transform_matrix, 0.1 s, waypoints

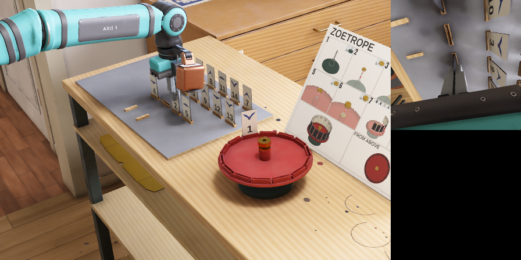R 685 192 66, 0 0 -100, 98 17 0, 1. Camera 178 -1332 888, 30 81 -51, 92 -39 -8
matrix: -0.174 0.985 0.000 0.685 0.985 0.174 -0.004 0.192 -0.004 -0.001 -1.000 0.066; gripper: 0.001

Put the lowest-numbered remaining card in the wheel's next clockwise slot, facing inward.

matrix: -0.178 0.984 0.003 0.685 0.984 0.178 -0.006 0.192 -0.006 0.002 -1.000 0.067; gripper: 0.000
